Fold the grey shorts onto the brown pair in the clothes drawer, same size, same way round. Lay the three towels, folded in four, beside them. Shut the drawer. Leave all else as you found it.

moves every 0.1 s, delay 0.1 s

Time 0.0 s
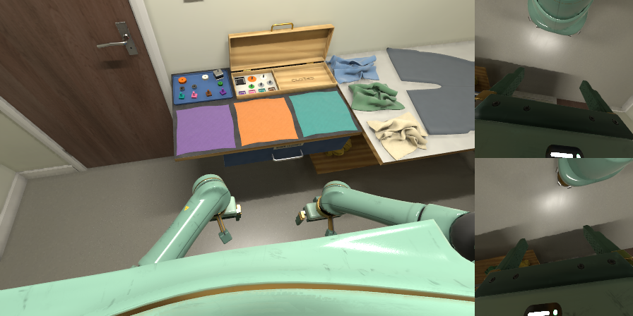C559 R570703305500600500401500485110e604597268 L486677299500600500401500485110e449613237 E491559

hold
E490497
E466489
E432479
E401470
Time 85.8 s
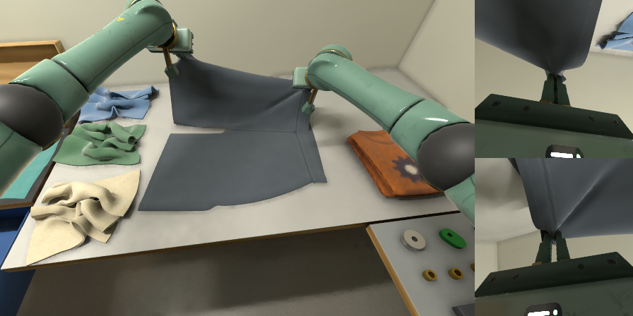C549 R553597406505564576400500507010e577557296 L460575415505564576400500507003e425551309 E506549

R500503474 L497503468
R499502474e528506489 L497503468e471507489
R500503474 L497505468e473505489
R499503474 L498504469
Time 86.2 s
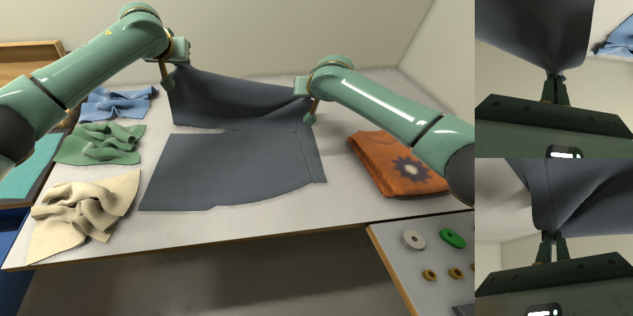C549 R553598397505564577400500506010e589560292 L459576404505564577400500507003e412555304 E506549

R499504474 L498504469
R499504476 L497505469
R499506479 L497510471
R500508483 L498516473
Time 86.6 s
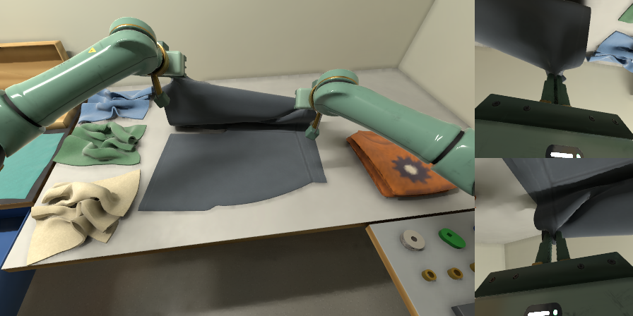C549 R552600386505564577400500506010e596564288 L458579390505564577400500507003e403559299 E506549

R500510484 L498519474
R499510485 L498520474
R500510484 L498520473
R500510484 L498520473
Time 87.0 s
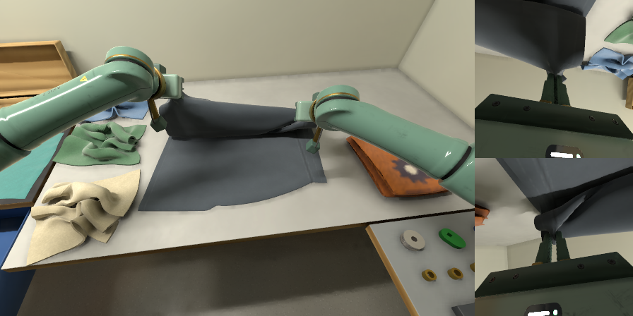C549 R552605379505564576400500506010e600567285 L458588378505564577400500507003e397563293 E506549

R499510484 L498520474e488506488
R500510485 L498519474
R500510485e507504494 L498519474
R500510485e507504494 L498520474
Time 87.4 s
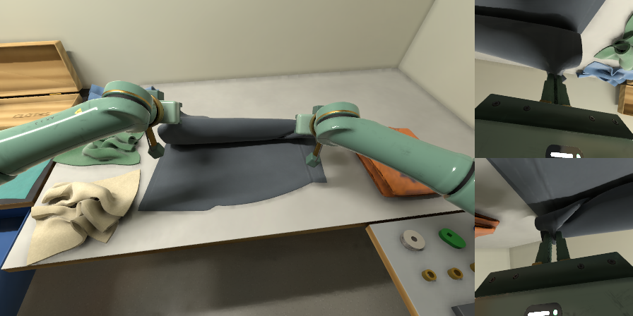C549 R552609373505564576400500506010e603570281 L457596368505564577400500507003e392567288 E506549

R499510485e506505493 L498520474
R499509485 L498519474
R500509484 L498519474
R500510484 L498519474
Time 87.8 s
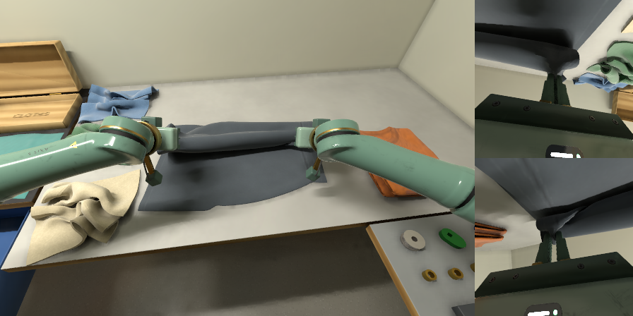C549 R552614366505564576400500506010e605572278 L456606356505564577400500507003e388570282 E506549

R500511485 L498520474
R500510485 L498520474
R500510485 L498520474
R500509486 L498518475e495505489
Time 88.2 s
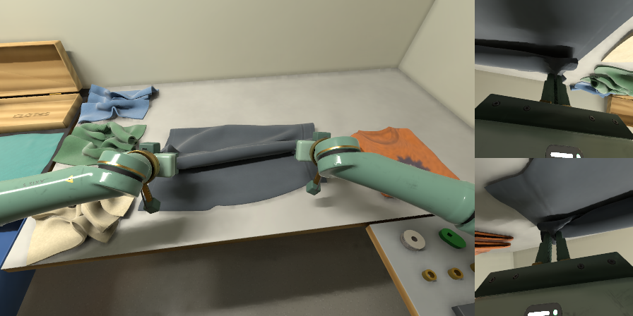C549 R552618360505564576400500506010e607575275 L456613346506564577400500507003e386574276 E506549

R500506491 L498511484
hold
hold
hold
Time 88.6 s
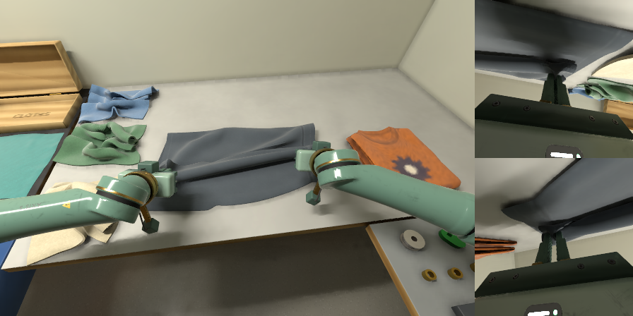C549 R551620357505564576400500506010e608576273 L455618340506564577400500507003e385575274 E506549

hold
R501499500500500500514 L499499500500500500515
R501499500500500500503 L499499500500500500509
hold
hold
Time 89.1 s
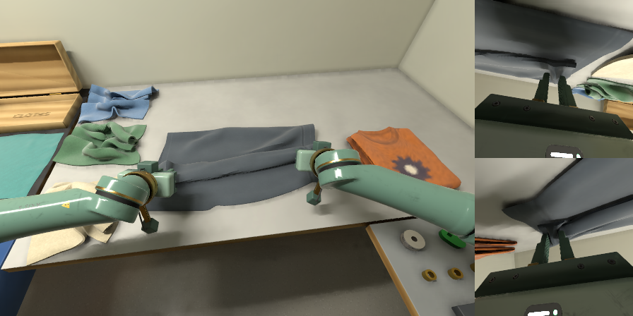C549 R552620357505564576400500506013e608576273 L455618341506564577400500507012e384574274 E506549

hold
hold
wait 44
R500500499500501500512 L500500499500500500513
hold
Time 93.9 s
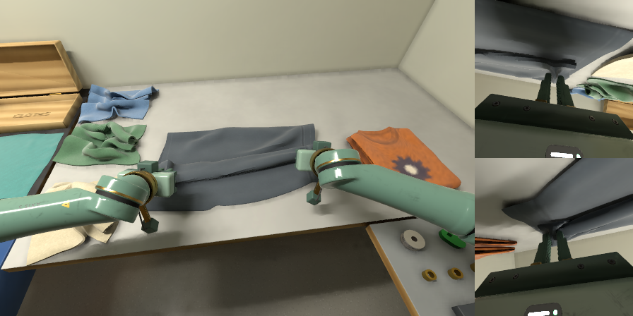C549 R552620357505565576400500507015e608576273 L455618341506564577400500507012e385575274 E506549

hold
hold
R500499500500499500513 L500499500500500500513
hold
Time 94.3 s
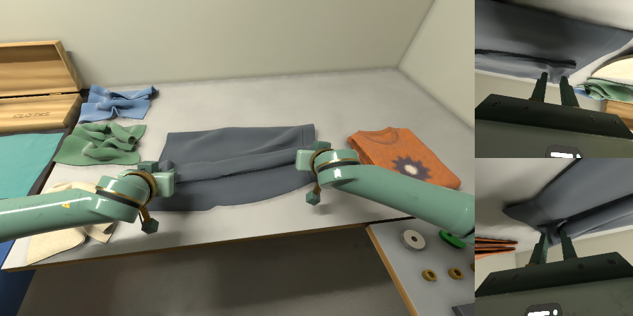C549 R551620357505565576400500507038e608576273 L455618341506564576400500507038e385575274 E506549

hold
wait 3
R499499493497501500500 L500499494496500501500
R499498481490501501500 L499498483489500501500
R498496473484500501500e506488503 L498495475484500501500
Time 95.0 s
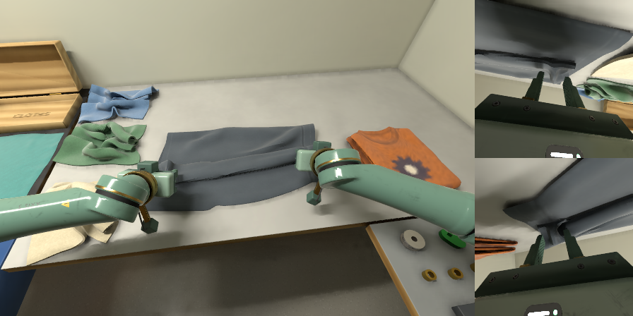C549 R551620355505567574400500507038e609576273 L455617339505568573400500507038e384573274 E506549

R498493471482500501500 L498492473483500501500
R498490472482500501500 L498490476482500502500
R498487474482500501500 L499487478482500502500
R498484476482500501500 L499484479482500501500
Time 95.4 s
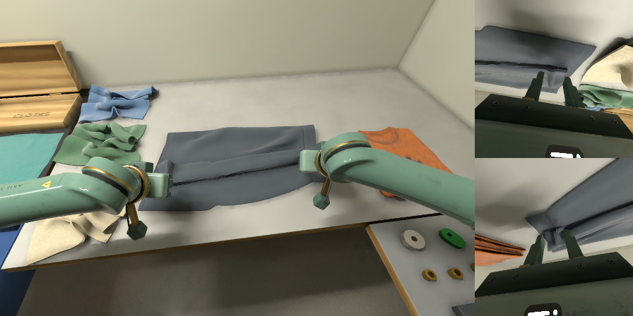C549 R551615341504586552400500507038e611570275 L454613327504586551400500507038e383568277 E506549

R498481479482500501500 L499481482482499501500
R498483485486500501500 L499484487486500501500
R499491493493500501500 L500492494493500501500
hold
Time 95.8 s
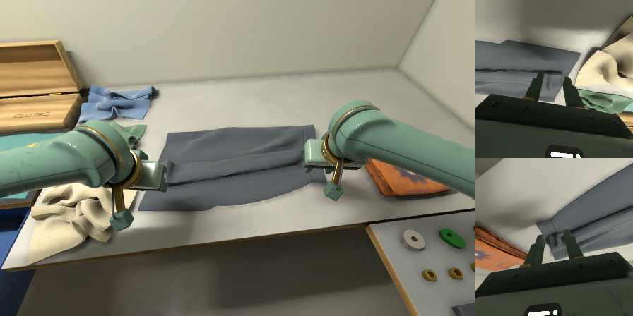C549 R550610335502594535400500507038e611564278 L454607321502594535400500507038e384563281 E506549

R500499500499500500500
R500499500
hold
hold
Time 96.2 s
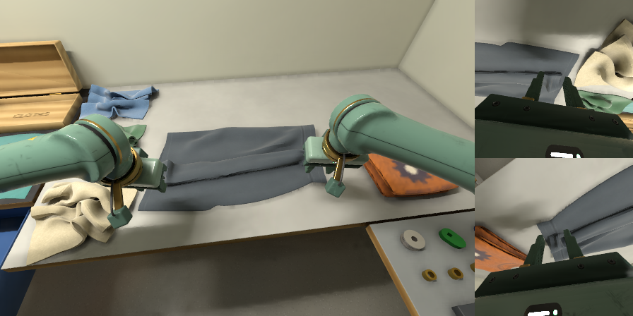C549 R550609335502594534400500507038e610563278 L454607321502594534400500506038e384563281 E506549

hold
B503498504
B507494511
B512490518
B517487525
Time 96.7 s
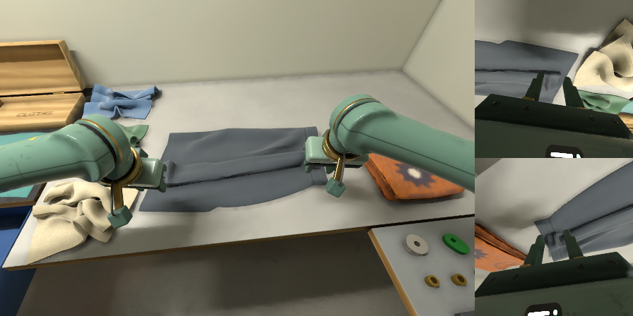C549 R550609335502594534400500507038e611563279 L454607321502594534400500506038e384563281 E506549

B521485530
B523483533
B523483533
B522483533
